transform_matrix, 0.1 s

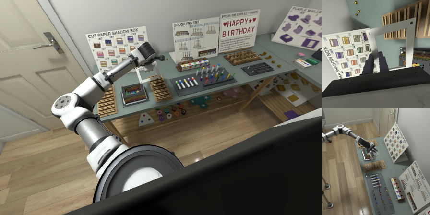R 873 -147 178, 65 -9 -75, -76 -5 -65, 15. Base. Camera 237 -24 637, 54 -19 -82, -33 -94 0
matrix: -0.021 -0.758 0.651 0.873 -0.995 -0.051 -0.091 -0.147 0.102 -0.650 -0.753 0.178; gripper: 0.015
base: 0.000 0.000 0.000

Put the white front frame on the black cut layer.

matrix: -0.009 -0.929 0.370 0.852 -0.997 -0.019 -0.071 -0.105 0.073 -0.369 -0.926 0.154; gripper: 0.000
